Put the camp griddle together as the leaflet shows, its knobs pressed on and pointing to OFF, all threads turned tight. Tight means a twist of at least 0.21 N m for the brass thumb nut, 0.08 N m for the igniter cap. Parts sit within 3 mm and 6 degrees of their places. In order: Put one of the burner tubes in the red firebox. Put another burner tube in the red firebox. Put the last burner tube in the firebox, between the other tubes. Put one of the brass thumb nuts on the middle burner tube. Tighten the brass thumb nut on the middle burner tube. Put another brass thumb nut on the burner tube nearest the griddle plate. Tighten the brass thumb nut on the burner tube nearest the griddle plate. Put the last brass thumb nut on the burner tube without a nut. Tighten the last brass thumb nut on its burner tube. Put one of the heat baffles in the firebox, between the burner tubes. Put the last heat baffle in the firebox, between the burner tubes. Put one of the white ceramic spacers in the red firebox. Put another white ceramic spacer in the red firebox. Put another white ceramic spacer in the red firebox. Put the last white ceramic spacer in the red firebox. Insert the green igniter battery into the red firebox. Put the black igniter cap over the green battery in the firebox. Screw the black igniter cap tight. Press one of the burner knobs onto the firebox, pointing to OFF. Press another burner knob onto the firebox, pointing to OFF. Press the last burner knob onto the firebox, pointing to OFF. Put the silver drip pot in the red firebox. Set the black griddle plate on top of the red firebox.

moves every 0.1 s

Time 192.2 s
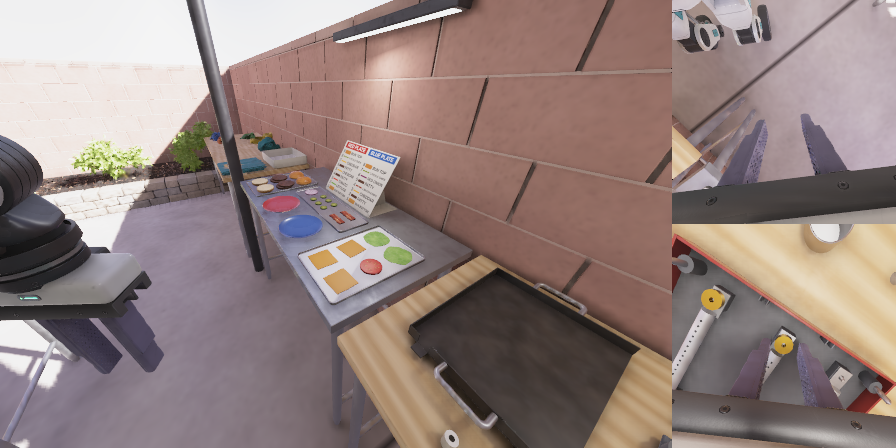C532 R667615225500600500583500445037e616551171 L430583290500600500400500496046e368530248

R500500500
hold
R500501500
R500506500
R499511500
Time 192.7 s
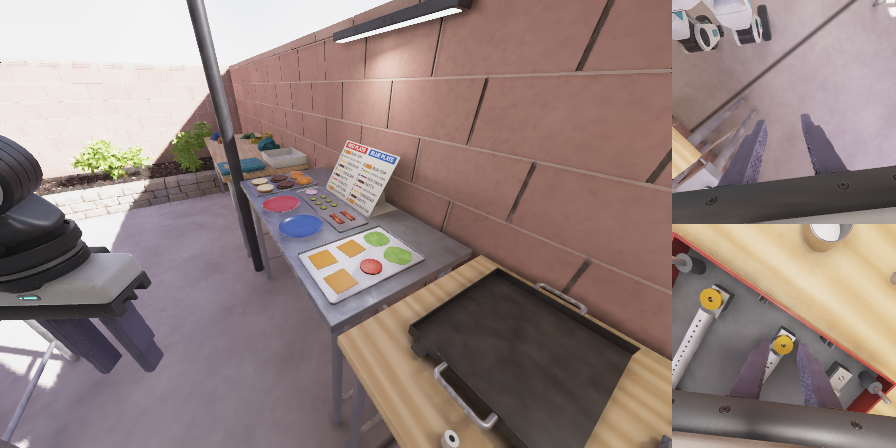C532 R667616225500600500583500445037e616551171 L430583290500600500400500496046e369530248

R500512500
R500510500
R500507501
R500504501
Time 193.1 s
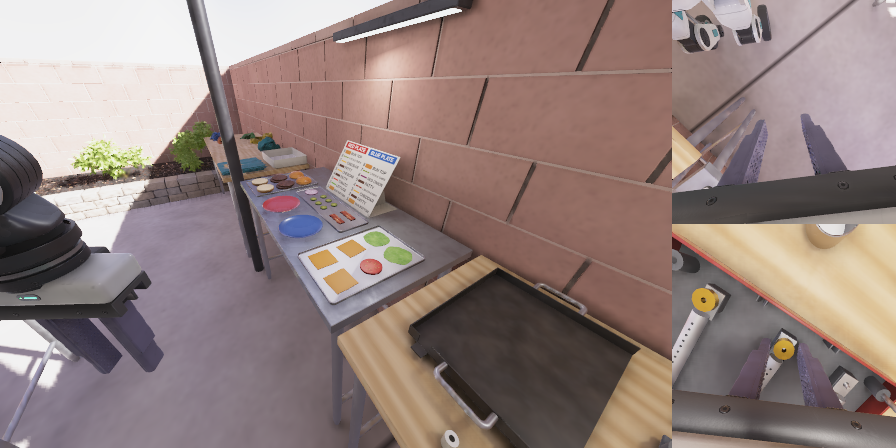C532 R667621225500600500583500445037e615552171 L430583290500600500400500496046e369530248

R500502500
hold
hold
R500500500500500500463
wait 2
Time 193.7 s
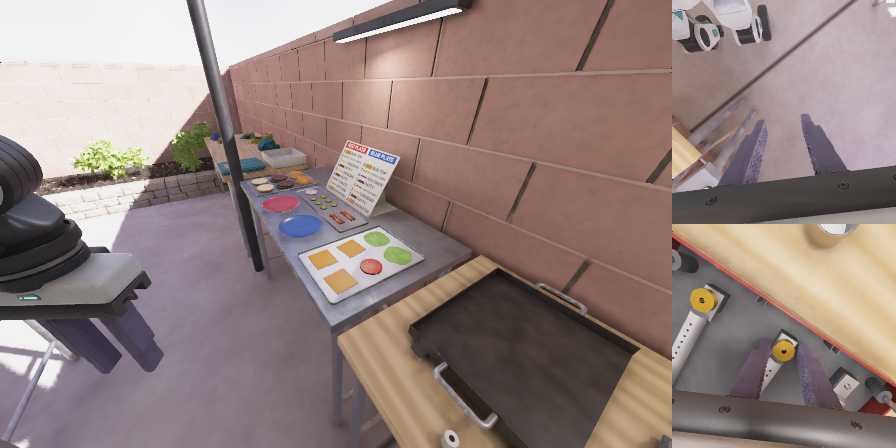C532 R667621225500600500583500445037e615552171 L430583290500600500400500496046e369530248

hold
hold
hold
hold
hold
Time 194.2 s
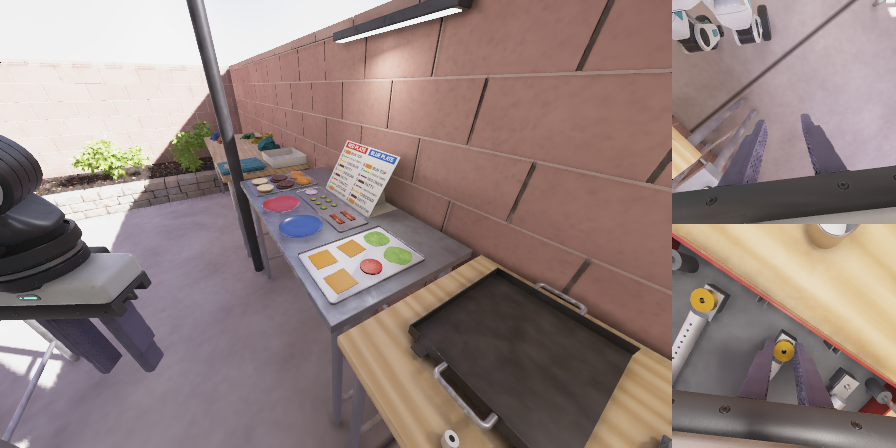C532 R667621225500600500584500445026e615552171 L430583290500600500400500496046e368530248

R500499500500505500500
R500499500500510500500
R500499500500513500500e499503499
R500499500500512500500
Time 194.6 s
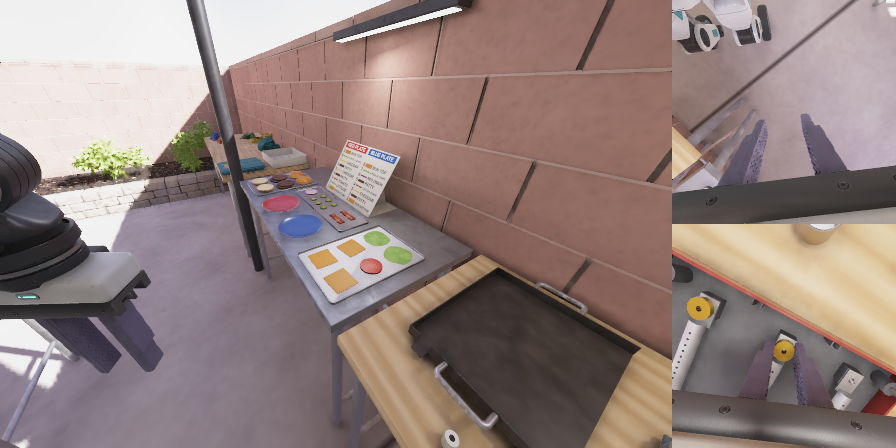C532 R667620225500600500577500436026e615552171 L430583290500600500400500496046e368529248

R500499500500509500500
hold
hold
hold
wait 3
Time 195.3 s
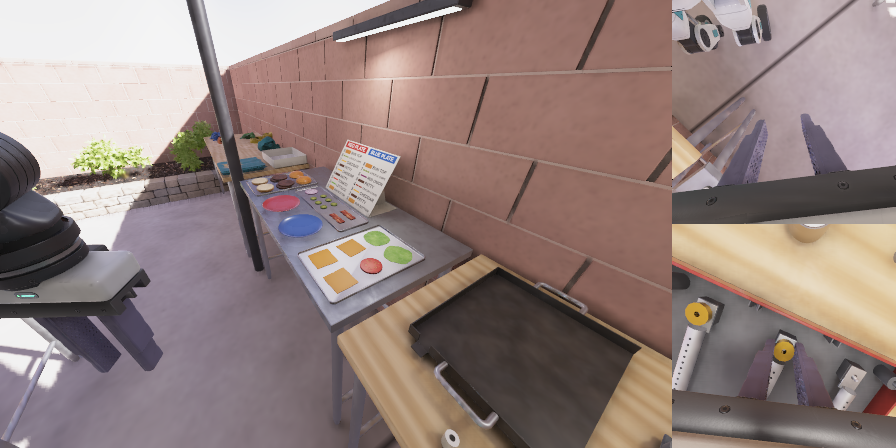C532 R667620225500600500574500432026e615552171 L430582290500600500400500496046e369529248

hold
R500499500500501500512
hold
hold
hold
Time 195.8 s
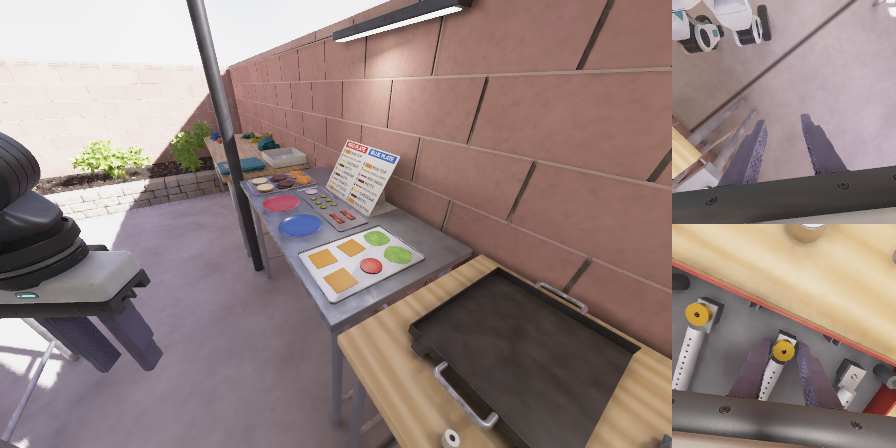C532 R667620225500600500573500432038e615552171 L430583290500600500400500496046e369529248

hold
hold
R499495500500501500509
R499487500
R494484505500504500500
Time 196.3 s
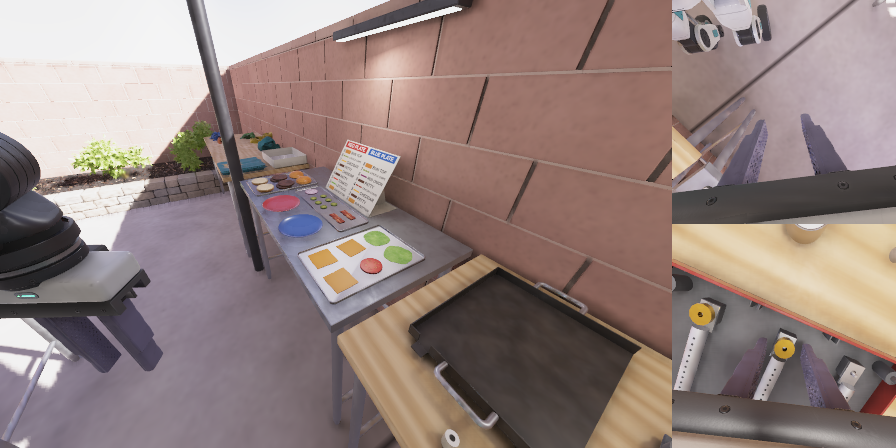C532 R667617225500600500572500431047e615551171 L430583290500600500400500496046e369529248

R484487515500511500500e500500500
R474491525500518500500e502504503
R466493532500525500500
R466494532500525500500
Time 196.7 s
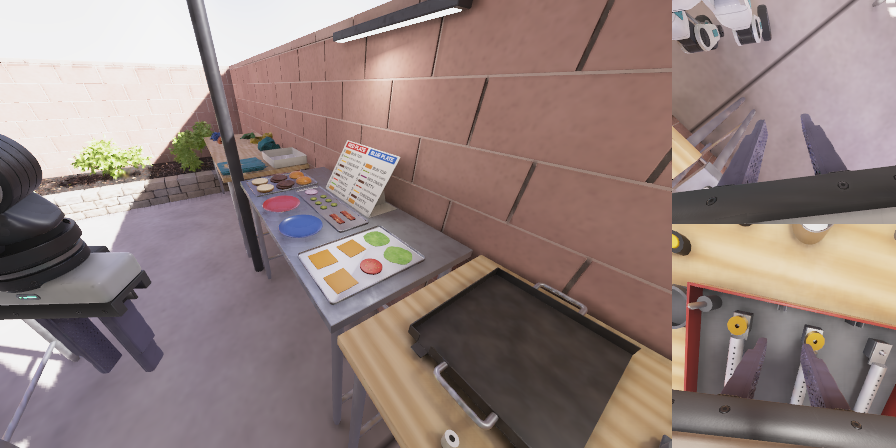C532 R657613235501600500552500415047e616552172 L430583290500600500400500496046e369529248

R473495525500519500500
R484497515500512501500
hold
R499500501
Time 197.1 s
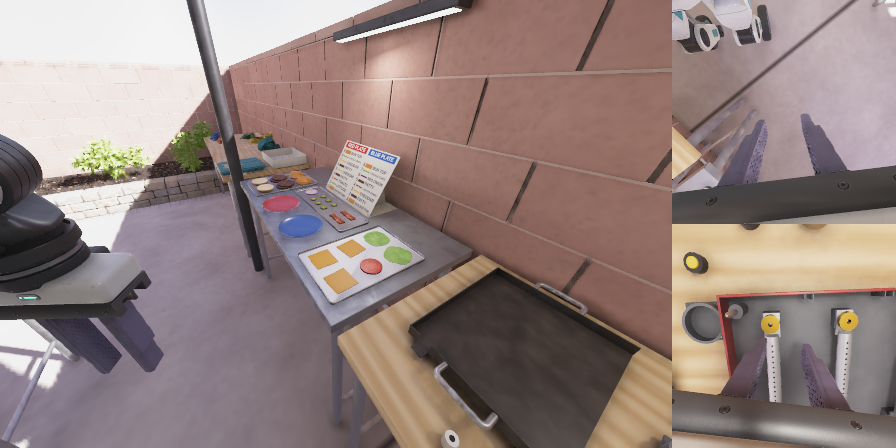C532 R649612242500600499535499406047e618551174 L430583290500600500400500496046e369529248

hold
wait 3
R501501500
hold
hold
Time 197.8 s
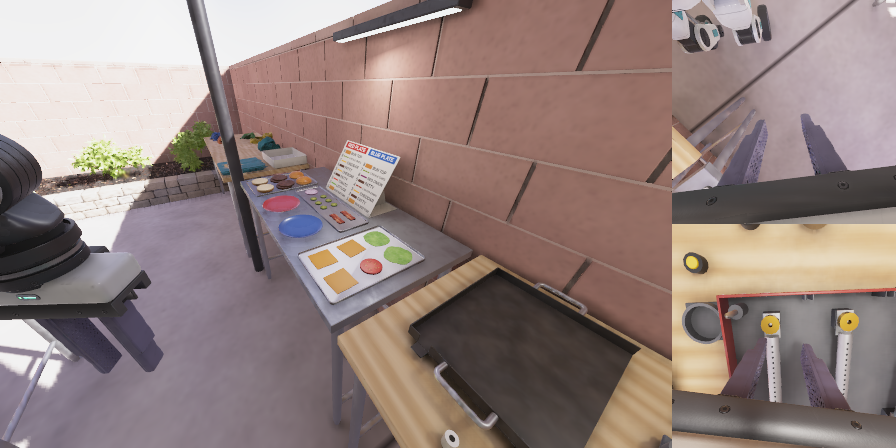C532 R649612242500600500535500406047e619551174 L430583290500600500400500496046e369529248

hold
hold
Re500488498
Re501479499
Re501478499
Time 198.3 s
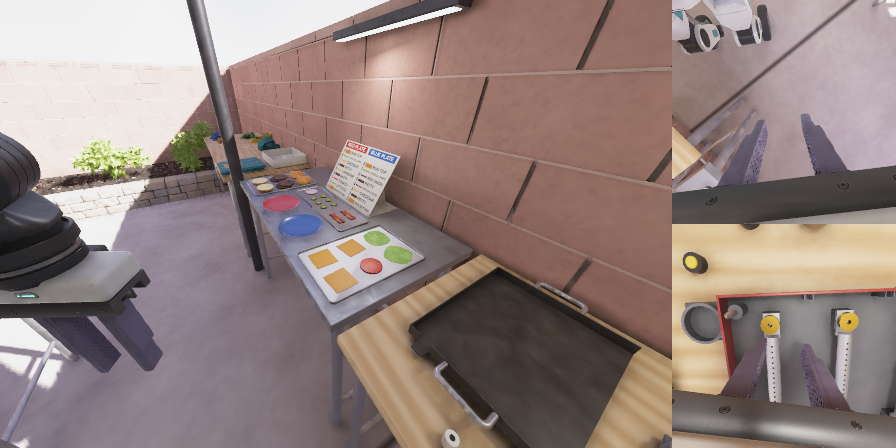C532 R649612242500600499535500406047e619546174 L430583290500600500400500496046e369529248

Re500480500
hold
hold
hold
R500500500
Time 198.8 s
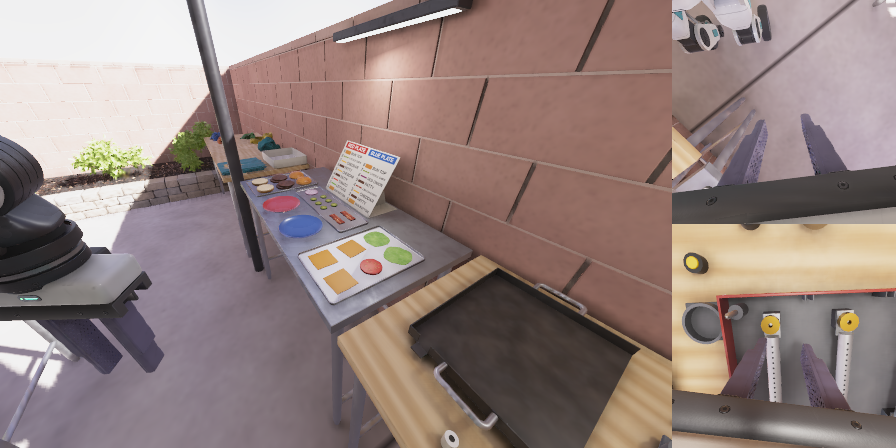C532 R649612242500600500535500406047e619542174 L430583290500600500400500496046e369530248

hold
hold
B496500506
B488500516
B478499528
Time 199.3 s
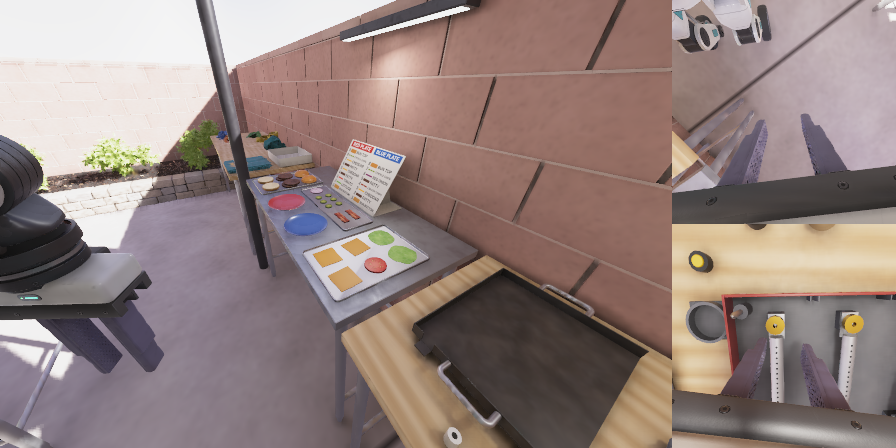C532 R649612242500600499535499406047e618542173 L430583290500600500400500496046e369529250

R499500499 B468499540
R500500500 L499499498 B460498551
B454498559
R500500500 B449497566
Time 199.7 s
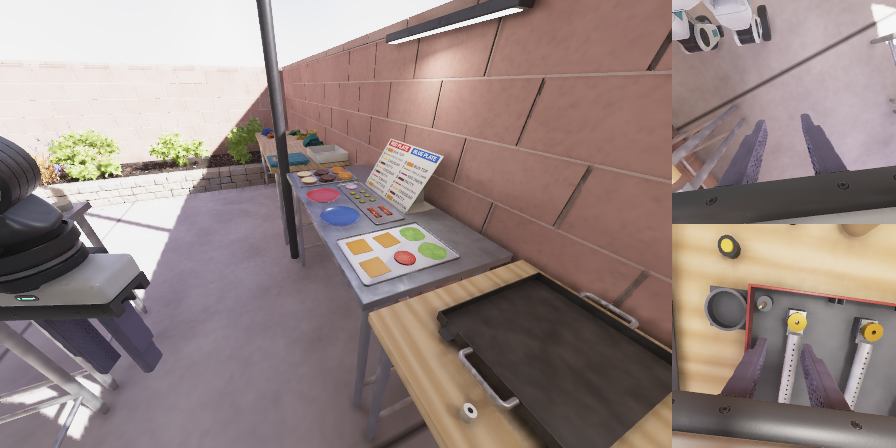C532 R649612243500600499535499406047e618542174 L429583290500600500400500496046e369530254

R500500500 B445496571
B443496575
B442496576
B442496575
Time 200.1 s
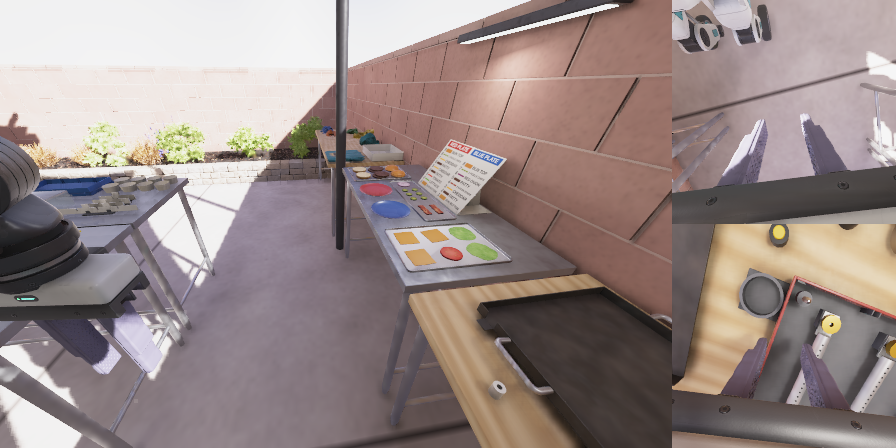C532 R649612243500600499535499406047e618542174 L429583290500600500400500496046e370530255

B445496571
B449497566
B455497559
B461498551
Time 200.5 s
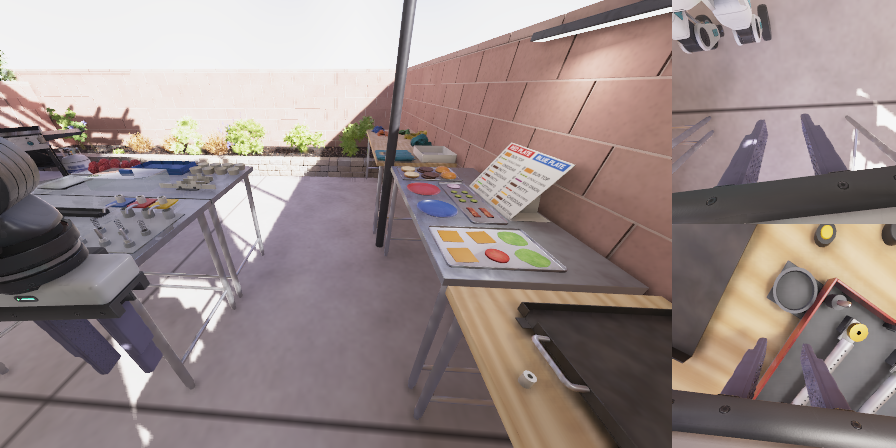C532 R649612243500600499535500406047e619542174 L429583290500600501400500496046e369530253

B469499541
R500500500 B478500529
R500500500 B487500517
R501501500 L501501502 B494500506
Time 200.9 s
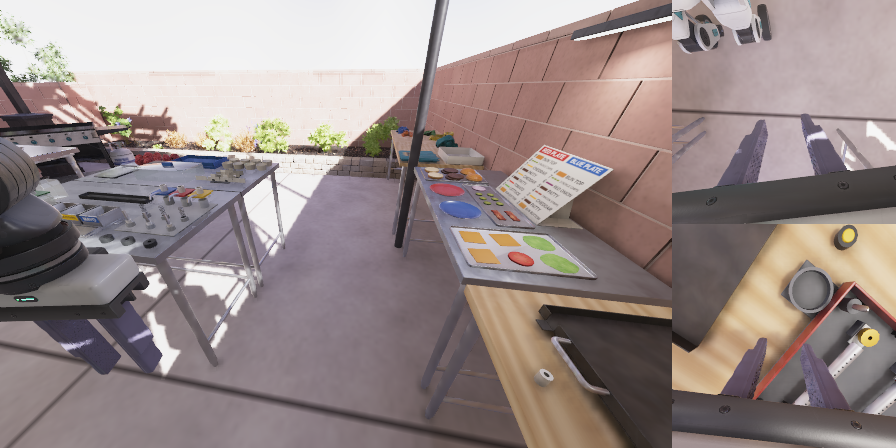C532 R649612243500600500535500406047e619542174 L429583290500600501400500496046e368530249

R501501500 B493500499
B486500495
B475500493
B464500490
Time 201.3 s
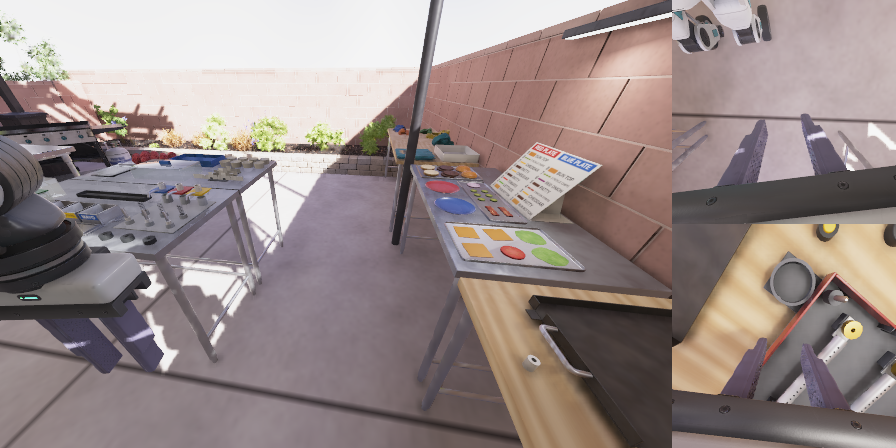C532 R649613242500600499535499406047e619542176 L430583290500600500400500496046e368530249

B456500488
B449501487
B443501486
B438501484
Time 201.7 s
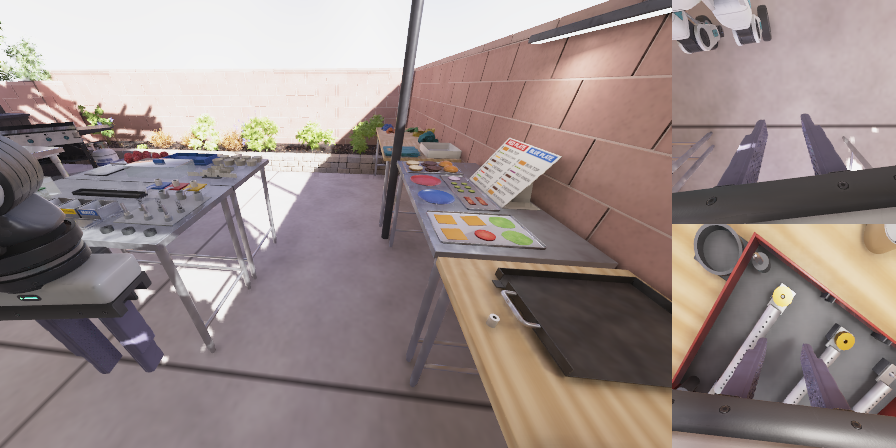C532 R649613242500600499535499406047e619542178 L430583290500600500400500496046e368530251

B435501482
B433501482
B432501482
B433501482
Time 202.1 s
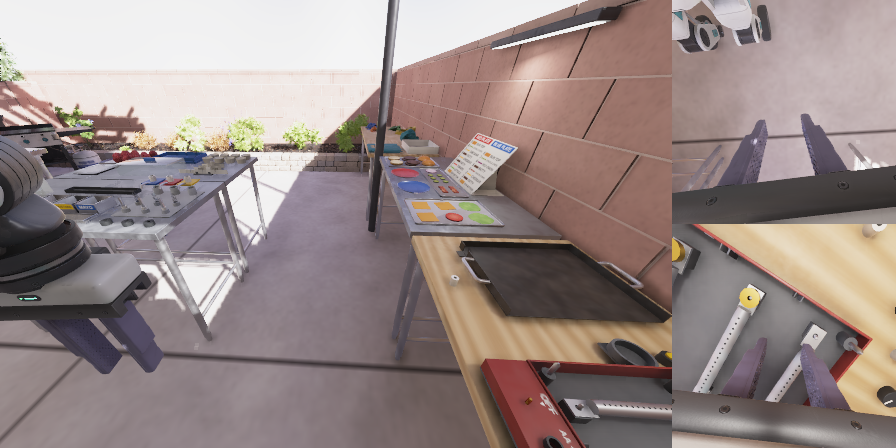C532 R649613242500600500535500406047e619542179 L430583290500600500400500496046e368530251

B436501482
B440501484
B444501485
B450501487
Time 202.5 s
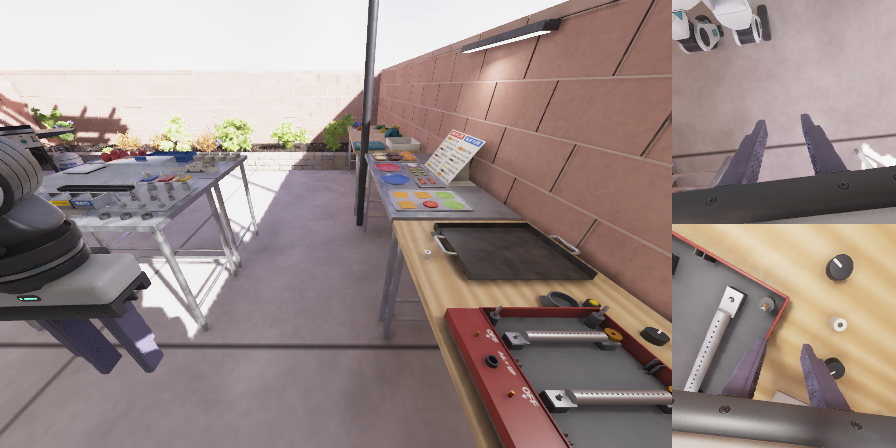C532 R649613243500600500535500406047e619542178 L430583290500600500400500496046e368530251

B458501489
B466500491
B475500493
B485500496
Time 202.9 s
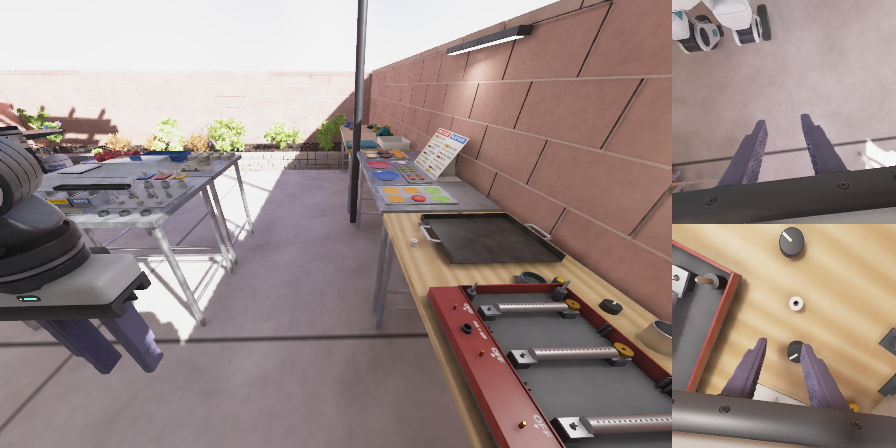C532 R649613243500600500535500406047e619542175 L430583290500600501400500496046e368530249

B494500497
B499500493
B501500483
B500500471
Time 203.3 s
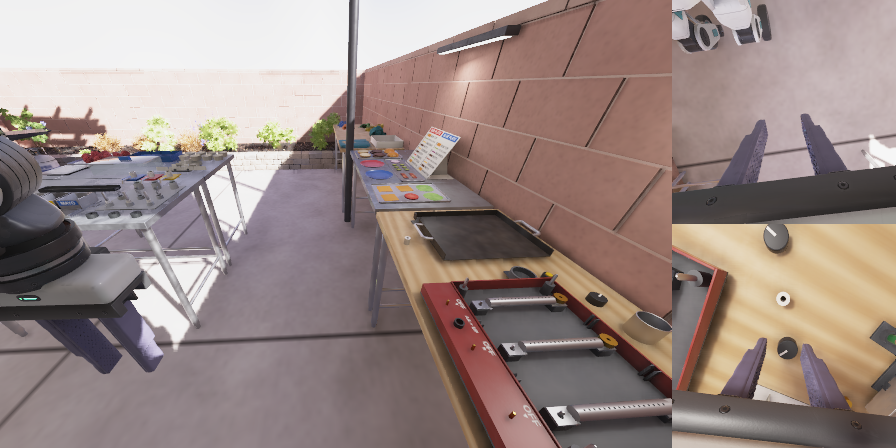C532 R649613242500600500535500406047e619542175 L430583290500600500400500496046e368530246

R500500498 L501500500 B500500459
B499500448
B499500439
B500500433
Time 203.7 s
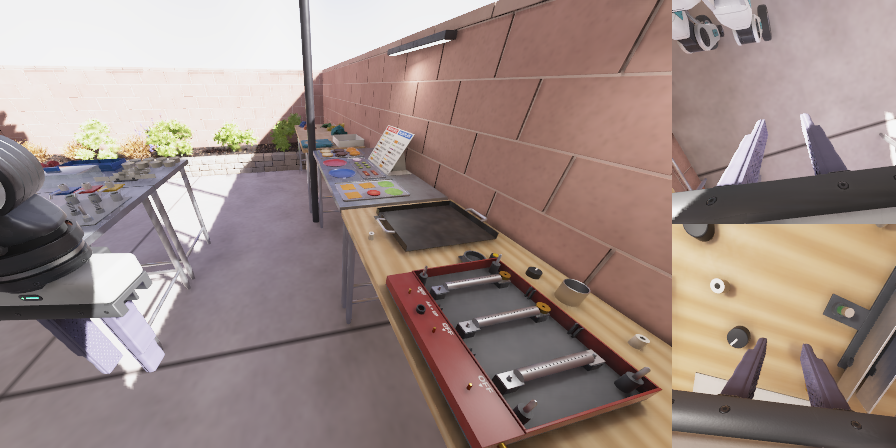C532 R649613242500600500535500406047e619542177 L430583290500600500400500496046e368530245

R501500499 L501499500 B500500428
B500500425
B500500425
L500500500 B500500426
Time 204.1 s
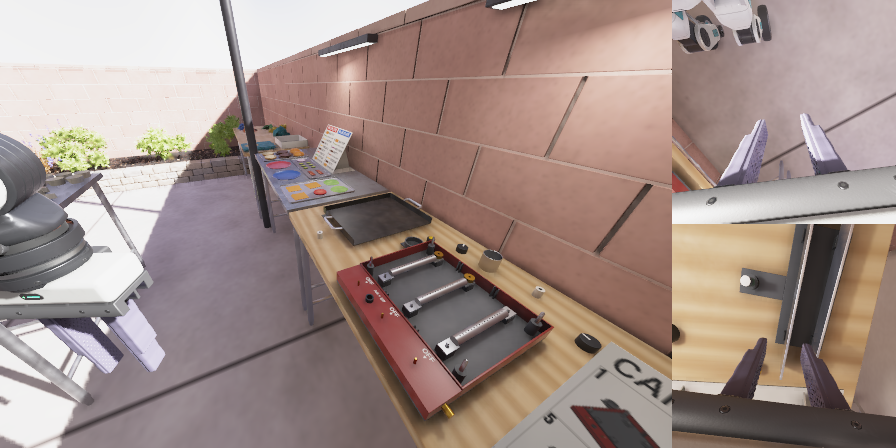C532 R649613242500600500535500406047e619542177 L430583290500600500400500496046e368529245

B500500429
B500500435
B500500442
B500500451
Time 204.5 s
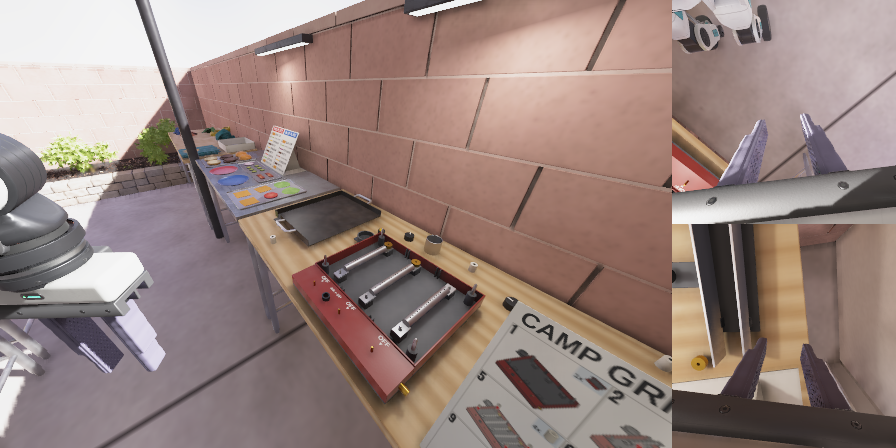C532 R649613242500600500535500406047e619542176 L430583290500600500400500496046e368529246

R499500501 B500500461
L499500500 B500500473
L499500499 B500500485
R500500501 L499500499
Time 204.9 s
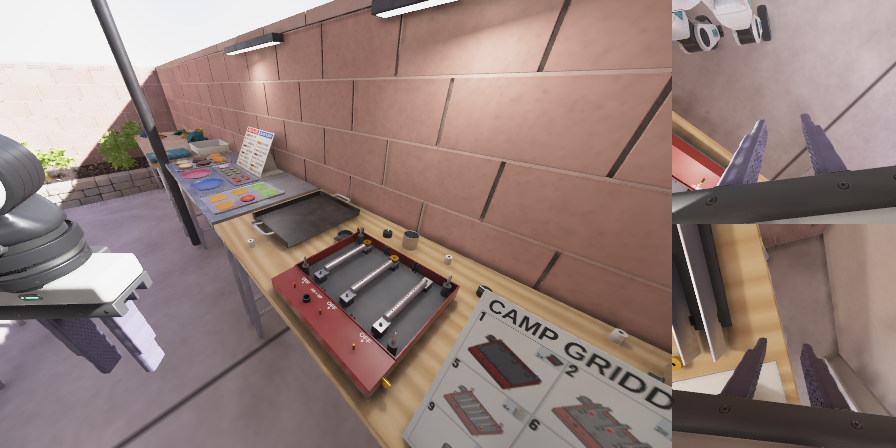C532 R649613242500600500535500406047e619542174 L430583290500600500400500496046e369530248

hold
hold
hold
R494497506500495500500
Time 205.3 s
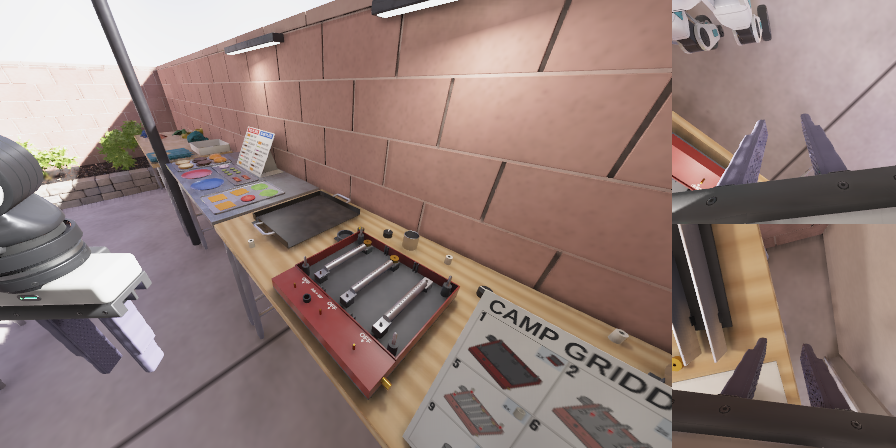C532 R649612243500600500536500407047e619542174 L430583290500600500400500496046e368530248

R487494514500489500500
R478497524500481500500
R472502534500474500500e516501521
R470505542500468500500e521503529
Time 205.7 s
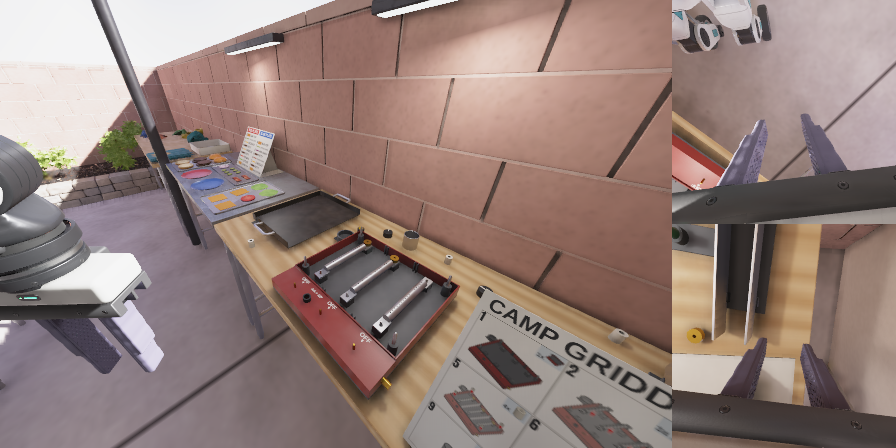C532 R638612255500600499564499423047e623541180 L430583290500600500400500496046e369529248

R470506546500465500500e523502536
R468507545501464501500e522503541
R465507541500464501500e519504541
R461507534501466500500
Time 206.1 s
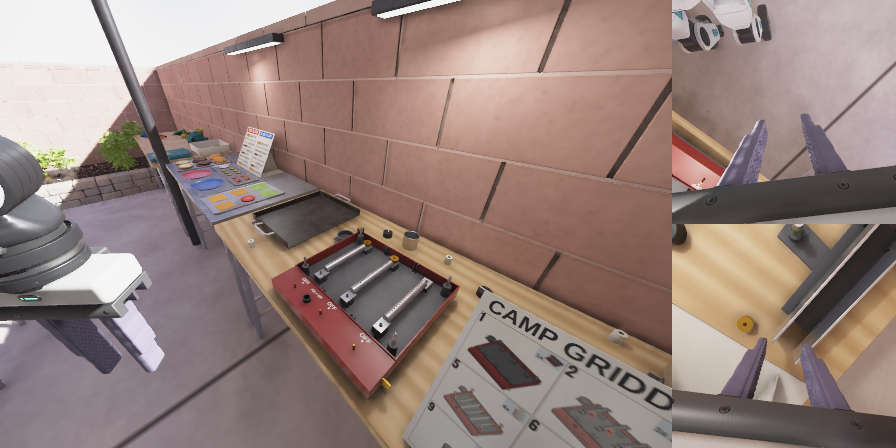C532 R623615274500600499595499468047e633543197 L430583290500600500400500496046e368530248

R459508526501471500500
R467509516500480501500
R478511509500488501500
R490508504501494501500
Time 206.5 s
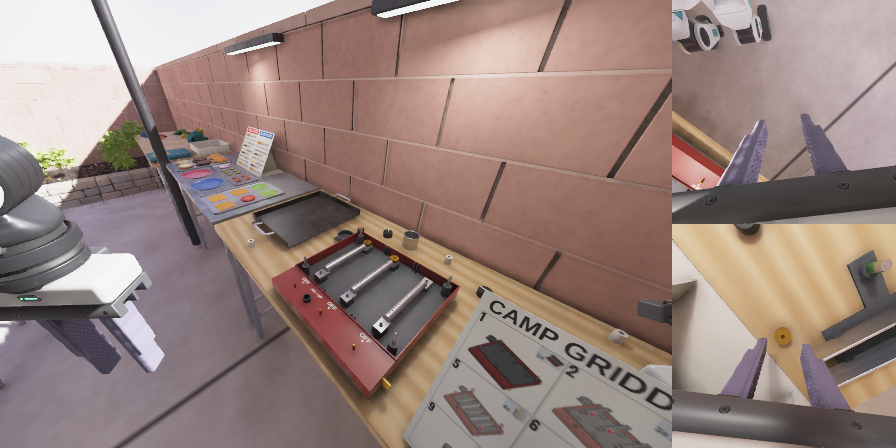C532 R611619280500600499600500495047e636543210 L430583290500600500400500496046e368530248

hold
hold
R500508500
R500517501
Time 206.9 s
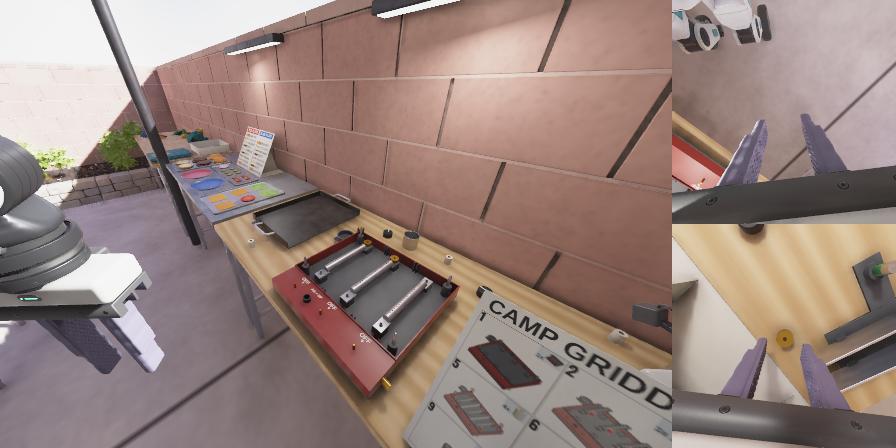C532 R611622280500600500600500496047e636543210 L430583290500600500400500496046e369530248

R501522501
R501523501
R501520501
R500514500
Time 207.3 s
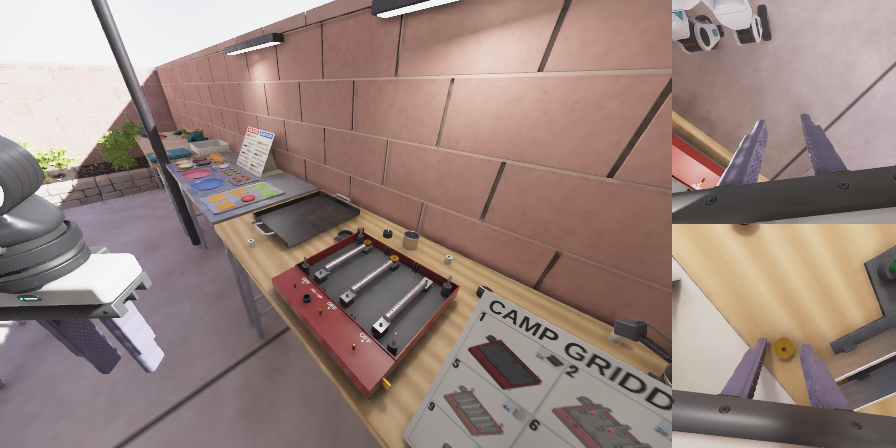C532 R611631280500600500600500496047e637542213 L430583290500600500400500496046e368530248

R500507500
hold
R500500500
R500500500500500500460
R500500500500500500460
R500500500500500500460
hold
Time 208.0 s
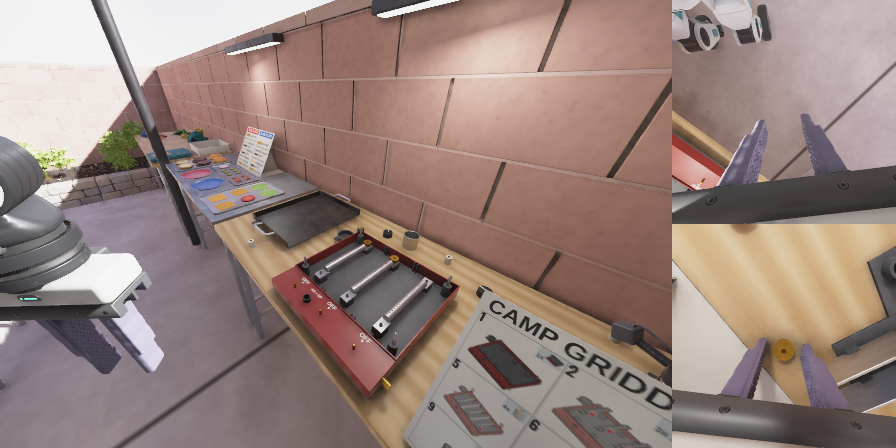C532 R611632280500600500600500496047e637542213 L430583290500600500400500496046e368530248

hold
R500500500500500500473
hold
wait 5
R498494504500497500500
